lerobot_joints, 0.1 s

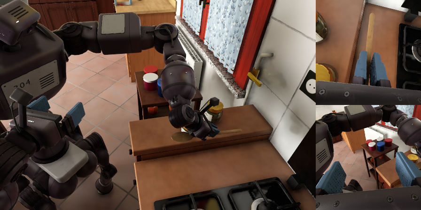R joints 55 39 -5 124 -58 68 -34, 495 -77 430, -29 95 -7, 95 30 4, 94. L joints 98 58 -94 91 -138 84 114, 784 300 175, 52 57 -63, 73 -68 -1, 10. Torso joints 168. Camera 911 -270 776, -42 63 -65, 83 55 0
{"right_j1.pos": 55.0, "right_j2.pos": 39.2, "right_j3.pos": -5.3, "right_j4.pos": 124.0, "right_j5.pos": -57.5, "right_j6.pos": 68.0, "right_j7.pos": -33.8, "right_grip.pos": 100, "left_j1.pos": 98.4, "left_j2.pos": 58.3, "left_j3.pos": -93.6, "left_j4.pos": 91.1, "left_j5.pos": -137.9, "left_j6.pos": 83.7, "left_j7.pos": 114.2, "left_grip.pos": 11, "t1.pos": 168.4}

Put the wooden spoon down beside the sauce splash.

{"right_j1.pos": 55.0, "right_j2.pos": 39.1, "right_j3.pos": -5.3, "right_j4.pos": 124.0, "right_j5.pos": -57.5, "right_j6.pos": 68.1, "right_j7.pos": -33.9, "right_grip.pos": 100, "left_j1.pos": 97.1, "left_j2.pos": 50.9, "left_j3.pos": -94.8, "left_j4.pos": 87.3, "left_j5.pos": -140.7, "left_j6.pos": 86.6, "left_j7.pos": 118.6, "left_grip.pos": 0, "t1.pos": 168.5}
